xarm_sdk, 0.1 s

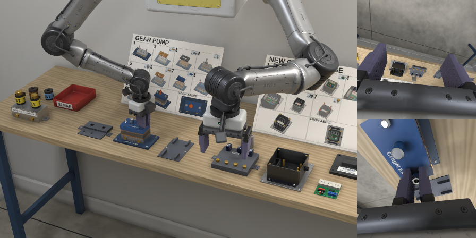R 25 -220 88, 0 0 -100, -94 33 0, 12. L 585 257 414, 0 0 -100, 0 -100 0, 94. Base. Camera 1737 584 1206, -80 -31 -51, -34 94 -4
right.set_servo_cartesian([24.9, -219.6, 87.9, -179.8, 0.1, -109.5])
right.set_gripper_position(108)
left.set_servo_cartesian([584.9, 257.4, 414.0, 180.0, 0.0, 0.0])
left.set_gripper_position(850)
base.move(0.0, 0.0, 0.0)

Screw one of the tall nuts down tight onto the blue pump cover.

right.set_servo_cartesian([24.9, -218.7, 87.9, -180.1, 0.0, -139.8])
right.set_gripper_position(0)
left.set_servo_cartesian([584.9, 257.8, 414.1, 180.0, 0.0, 0.0])
base.move(0.1, 0.1, 0.0)
